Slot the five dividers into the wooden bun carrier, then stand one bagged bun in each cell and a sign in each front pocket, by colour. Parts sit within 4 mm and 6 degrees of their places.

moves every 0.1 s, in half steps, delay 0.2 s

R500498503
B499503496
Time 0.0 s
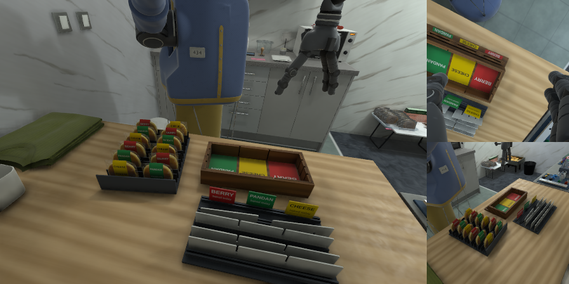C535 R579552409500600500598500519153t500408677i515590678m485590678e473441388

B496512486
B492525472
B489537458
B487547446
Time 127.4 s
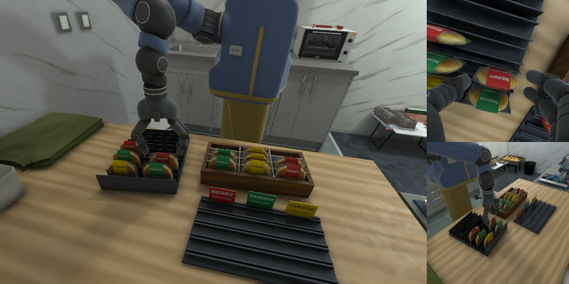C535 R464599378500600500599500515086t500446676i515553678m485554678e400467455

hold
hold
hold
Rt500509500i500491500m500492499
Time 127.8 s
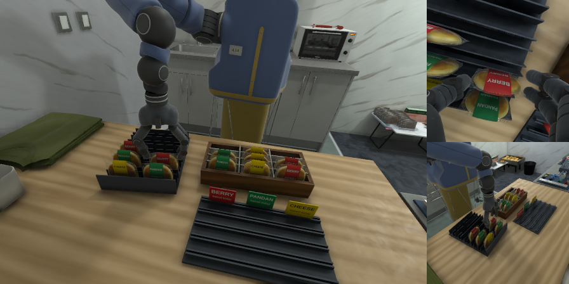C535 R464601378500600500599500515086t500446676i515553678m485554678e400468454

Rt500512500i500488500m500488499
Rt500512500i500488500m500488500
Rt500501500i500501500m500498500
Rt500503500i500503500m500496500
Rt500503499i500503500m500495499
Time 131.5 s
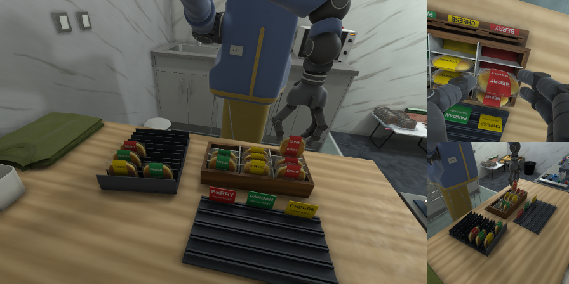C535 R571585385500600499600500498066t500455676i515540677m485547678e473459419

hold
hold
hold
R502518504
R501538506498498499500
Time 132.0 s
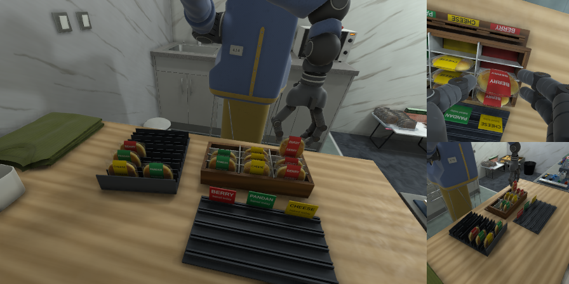C535 R570585385500600499600500498066t500455676i515540677m485547678e473460419

R502554504
R502554501e501534484
R503548502t500506499i500499500
R503534502
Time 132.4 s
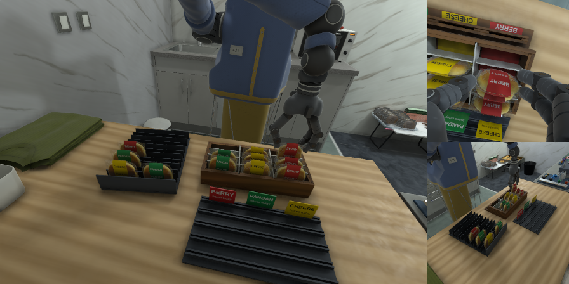C535 R570594385501600499600499499066t500455676i515540677m485547678e473464417

R502518504
hold
hold
hold
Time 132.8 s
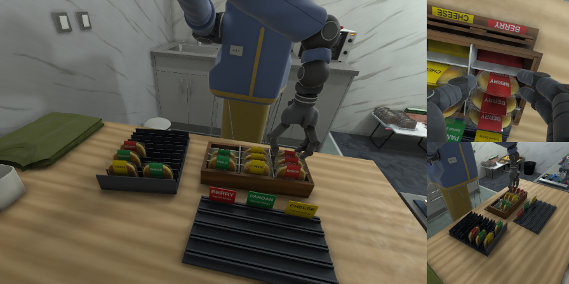C535 R570601386501600499600499499065t500456676i515539677m485547678e474469415

hold
Rt500504500m500494500
Rt500501500m500498500
Rt500499500i500501500m500501500
Rt500498500i500502500m500502500
Rt500497500i500504500m500503500
Rt500496500i500505500m500504500
Rt500492500i500512501m500508500
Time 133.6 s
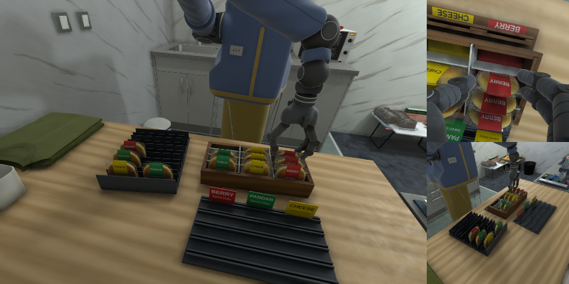C535 R570600386501600499600499499069t500453676i515540677m485549678e474469415

Ri500511501m500505500
Rm500502500
hold
R502494501
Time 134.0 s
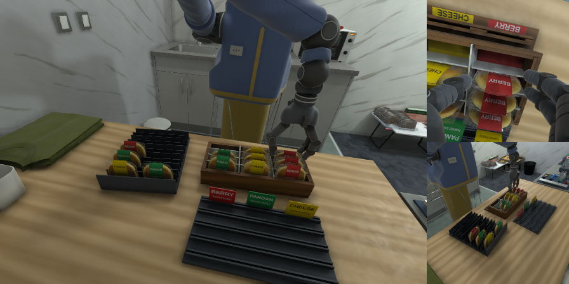C535 R570600386501600499600499499085t500446676i515552678m485555678e474469415

R502474501i500501500
R499452502
R486446502
R466456503e462470520
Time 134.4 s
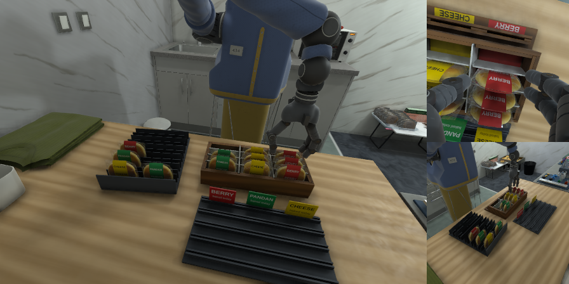C535 R570596386501600499600499499086t500446676i515553678m485554678e473466416

R432470503500498500500e434474525
R402480507e411482530
R382490508500498500500e395490534
R376494506502498501500e393494538
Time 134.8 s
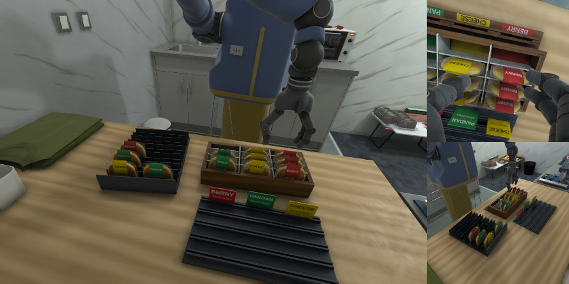C535 R557589386501600498600499500086t500446676i515553678m485554678e460460422

R375496508502496501500e394496543
R375498508e396498547
R375498508e401498550
R376498506500498503500e404500553
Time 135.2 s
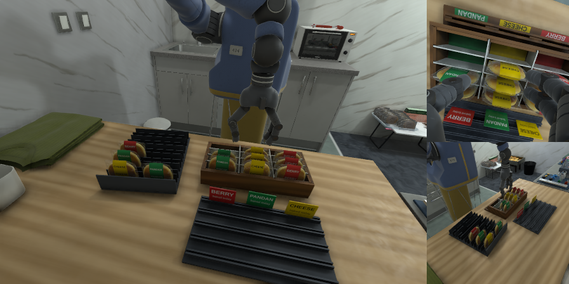C535 R530588388502600498600498502086t500446676i515553678m485554678e438459431

R376498506500496503500e407502557
R376496506502496501500e412502560
R378496507502496501500e414502564
R377498509e418506565
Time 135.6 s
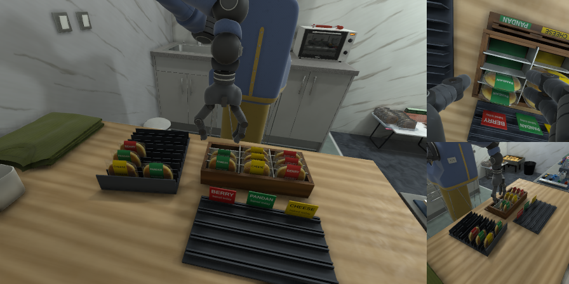C535 R507588389501600498600499504086t500446676i515553678m485554678e423459440

R376498506500498503500e422508565
R376496506500498503500e427508566
R376496506500496503500e431510567
R376496506e436510567
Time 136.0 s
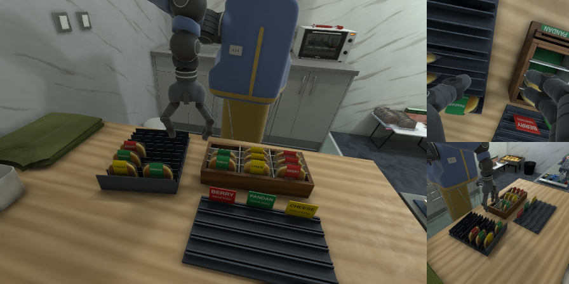C535 R477588390501600499600499506086t500446676i515553678m485554678e401460459

R376496506500498503500e440512568
R378498507500498503500e444514566
R383504506500498503500e451516559
R396508505e452532547
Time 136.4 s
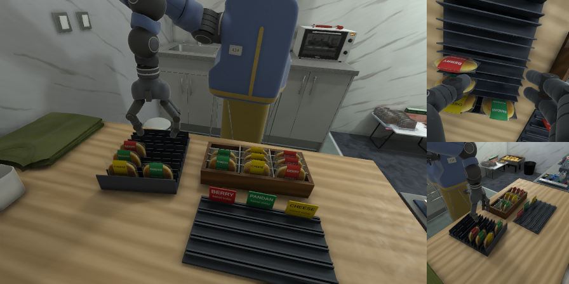C535 R450588392501600500600499508086t500446676i515553678m485554678e388462473

R424518503499498502500e454552531
R454524502e468548514
R481518503e486526502
Re497510498
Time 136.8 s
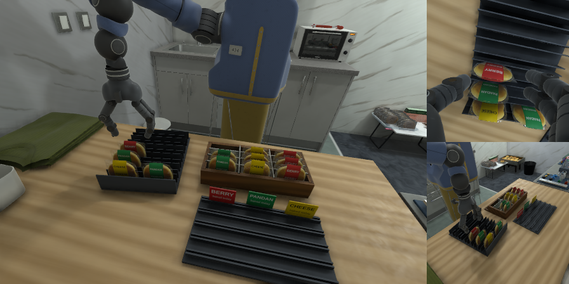C535 R433592393501600499600499509086t500446676i515553678m485554678e379469481

hold
hold
hold
hold
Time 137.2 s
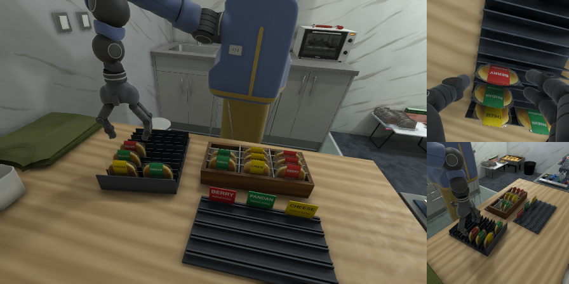C535 R432593393501600499600499509086t500446676i515553678m485554678e379470482

R504516501
R506534502502500501500
R503542502
R503532500
R502518501
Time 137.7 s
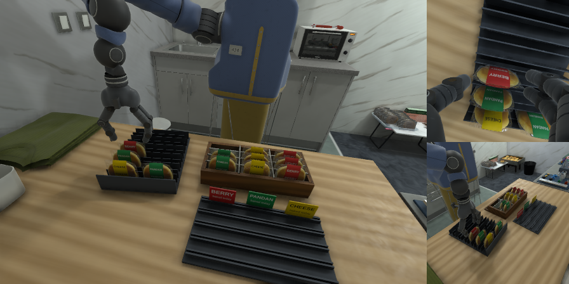C535 R433598393500600500600500509086t500446676i515553678m485554678e379473479

hold
R503496502
hold
hold
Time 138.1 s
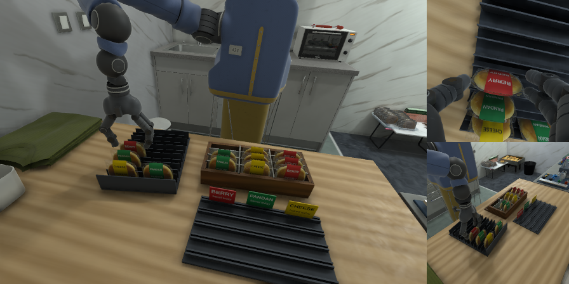C535 R432602393500600500600500509086t500446676i515553678m485554678e379475478

hold
hold
R503496502
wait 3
Rt500509500i500492500m500492500
Rt500512500i500488500m500488500
Rt500512500i500488500m500488500
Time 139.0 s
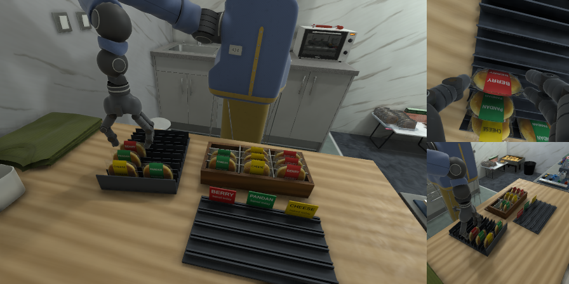C535 R433601393500600500600500509083t500447676i515552678m485553678e379475478

Rt500501500i500501500m500499500
Rt500503500i500503500m500496500
Rt500504499i500502500m500494499
R503486500m500494499
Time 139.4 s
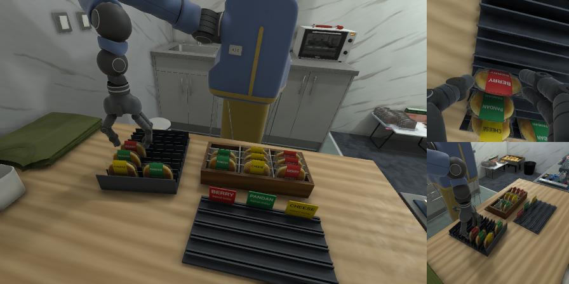C535 R433601393500600500600500509076t500450677i515545678m485551679e379475478

R503464500t500507499i500497499m500493499
R506446502m500493499e504478512
R513440502i500497500m500492500e506472512
R535444502e516472499
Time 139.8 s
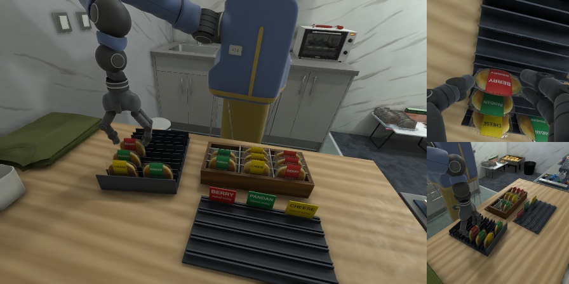C535 R433596393500600500600500509073t500452676i515543677m485551678e379472480

R565454501500502500500e524476480
R597466502e535476461
R618474502500502500500t500507500i500499500m500492499e544478448
R629478505500502500500e551482441
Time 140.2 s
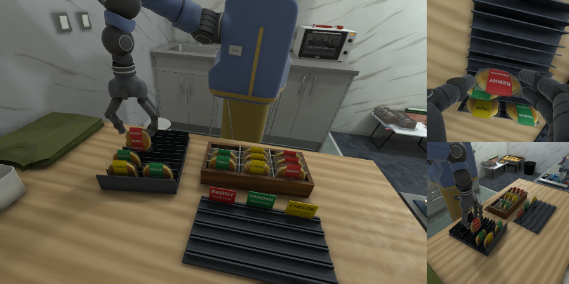C535 R445586393500600499600500508071t500453676i515542678m485550679e384465477

R629480505500504500500e555486439
R630480503e558484438
R630480503501504498500i500499500m500491499e562486436
R631480504e566486437
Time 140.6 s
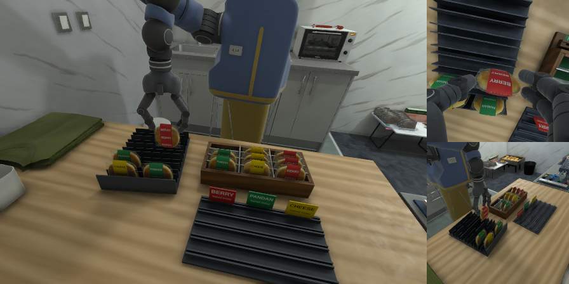C535 R468583393499600499600501506069t500454677i515541678m485550678e393461467

R629482505501502498500e571490437
R630482503500502497500e571490440
R630480503500504497500e577490442
R629480505501504498500t500506499i500498499m500491499e582492443
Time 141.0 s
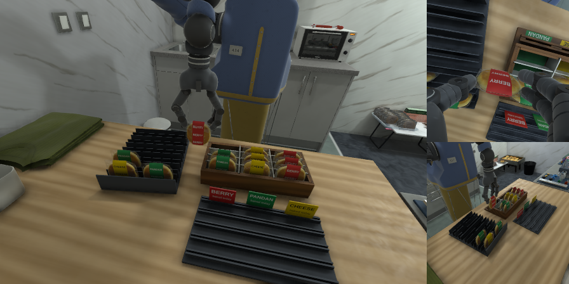C535 R498579393500600500600500504068t500454677i515541678m485549678e412456450

R629482505501504498500e585494445
R630480503e587494449
R630480503498504499500e592494452
R630482503e595496454
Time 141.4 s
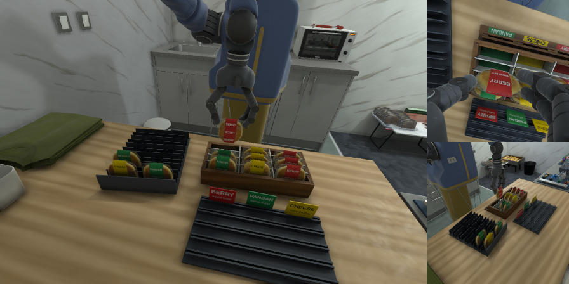C535 R525575394500600500600500501066t500455677i515539677m485548678e432453438

R630484503e599498457
R627492503501502498500e597504458
R623504503501504498500e597512458
R608520502e588522462
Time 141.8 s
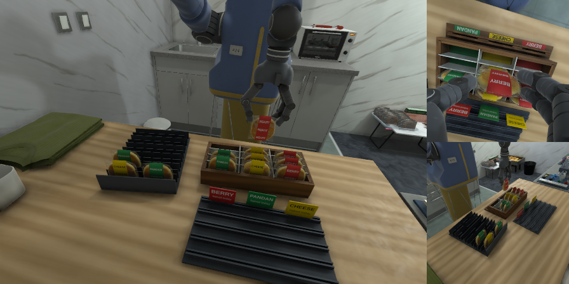C535 R552573394500600500600500499066t500455676i515539677m485548678e454452429

R587538502498502499500
R558548504
R532550503
R513538502
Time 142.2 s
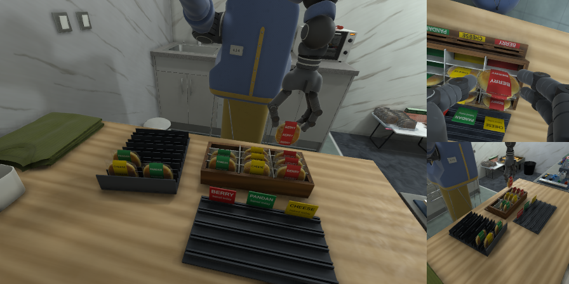C535 R570580394500600501600500498066t500455676i515539677m485547678e470457421

Rt500506500m500492500
hold
hold
R502498501
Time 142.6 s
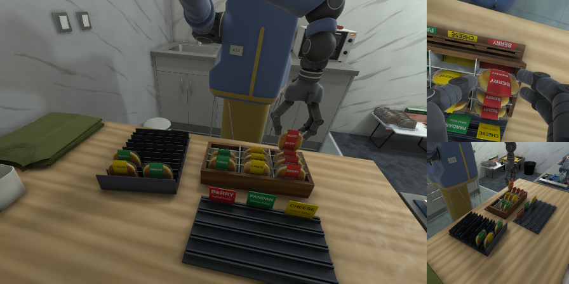C535 R572585394501600500600499498065t500456677i515539677m485547678e472461419

hold
R500500500
hold
R502500501
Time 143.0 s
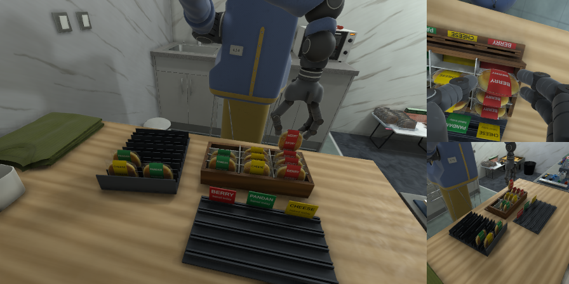C535 R572585394501600500600499498065t500456677i515539677m485547678e471461419

hold
Rt500506498i500499500m500491499
R502500501
R500518503498498499500
R500538503496496499500e497520490
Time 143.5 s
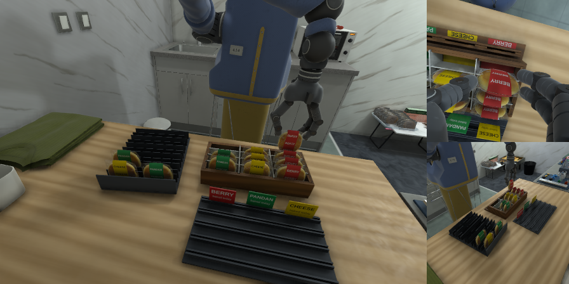C535 R572585394501600500600499498064t500457676i515539677m485547678e471461419

R500552503496498499500e503530485
R502554504e504534483
R502548504e501534484
R502536501e499528487
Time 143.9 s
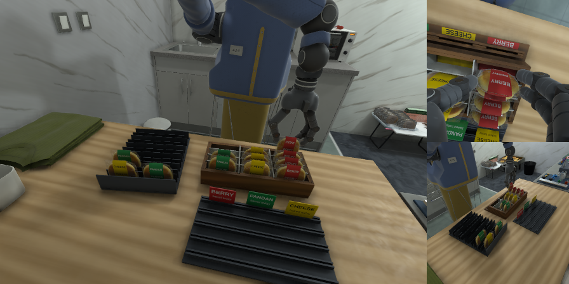C535 R571595394501600498600499499063t500457676i515538677m485547678e472467416

R500520500e497516493
hold
hold
R503496502
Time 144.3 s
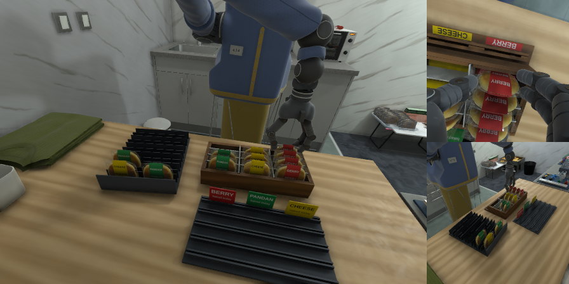C535 R571601394501600498600499499063t500457676i515538677m485547678e472470415

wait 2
Rt500503500m500496500
Rt500499500m500500501
Rt500498500i500502500m500502500
Rt500497500i500503500m500503500
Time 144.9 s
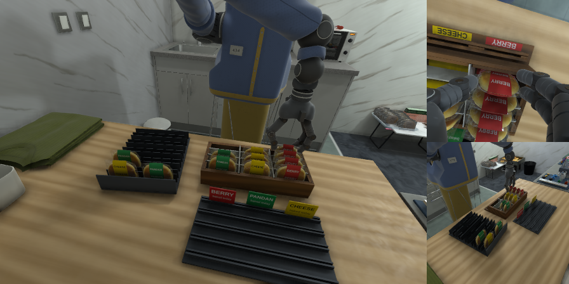C535 R571601394501600498600499499063t500457676i515538677m485547678e473470415

Rt500496500i500505500m500504499
Rt500492500i500512500m500507499
Rt500492501i500512501
Ri500510501m500502500
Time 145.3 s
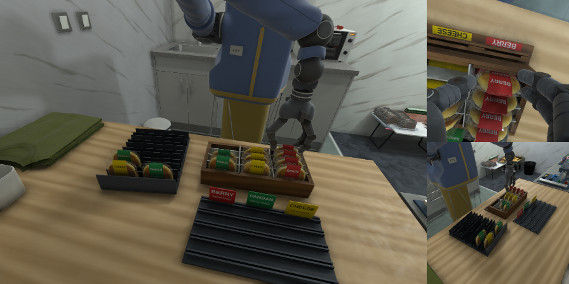C535 R571601394501600498600499499069t500454676i515541677m485550679e473470415

Rt500497500m500499500
Rt500498500
R502484501
R499460502
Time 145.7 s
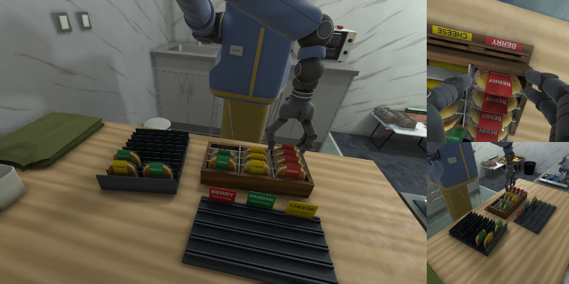C535 R571601394501600498600499499085t500446677i515553678m485554678e473470415

R486444500500498500500
R464442499
R434452493e433468529
R405468489500498500500e413474534
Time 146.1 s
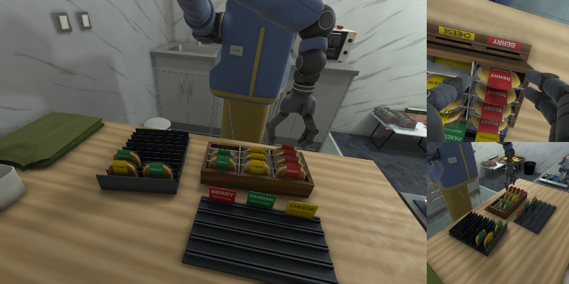C535 R570594394501600498600499500086t500445677i515553678m485554678e470466417

R383484489e396486537
R377494487502498501500e393498538
R375498486502498501500e399500539
R377498487500496503500e404500543
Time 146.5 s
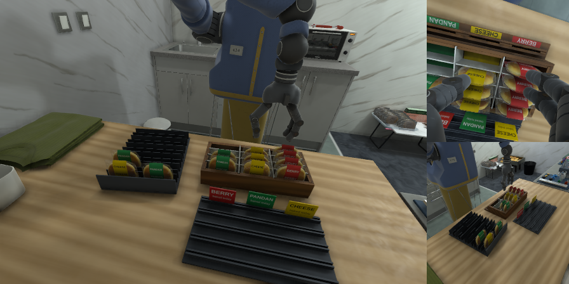C535 R548587392502600498600498501086t500445677i515553678m485554678e447460426

R379498488e407502545
R379500488500498503500e410504549
R377500487502498501500e413504551
R377500487502496501500e416506554
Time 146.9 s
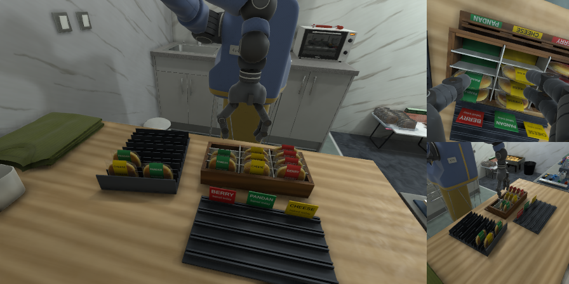C535 R522587389502600498600499503086t500445677i515553678m485554678e427460436

R377498487e423506554
R377498487500498503500e428506554
R378498486500498503500e432508555
R380500487500496503500e435510555
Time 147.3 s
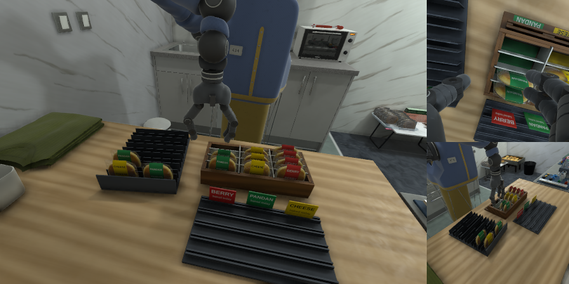C535 R496587386502600499600498505086t500445677i515553678m485554678e410461449

R377500487e441510554
R377498487500498503500e444508551
R378498486500498503500e450510550
R378498486e454512548
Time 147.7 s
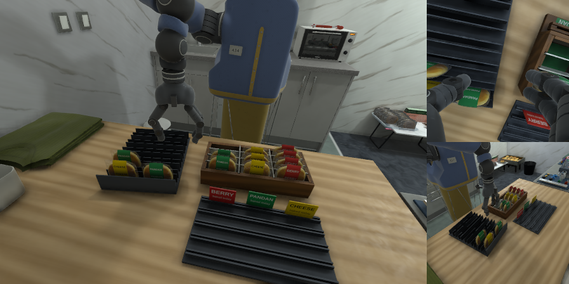C535 R469588383501600499600499507086t500445677i515553678m485554678e397463460

R382502488500498503500e459514542
R389506488e463516535
R412516490498498503500e474518523
R443526494
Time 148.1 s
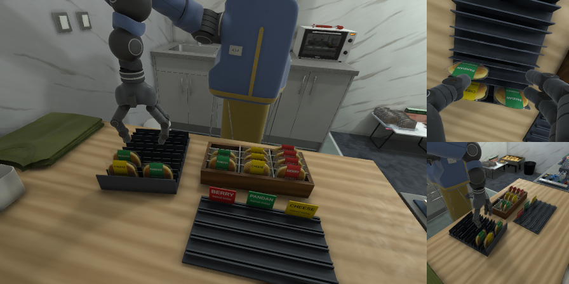C535 R443588381501600500600499509086t500445677i515553678m485554678e389465470

R472522498
hold
hold
hold
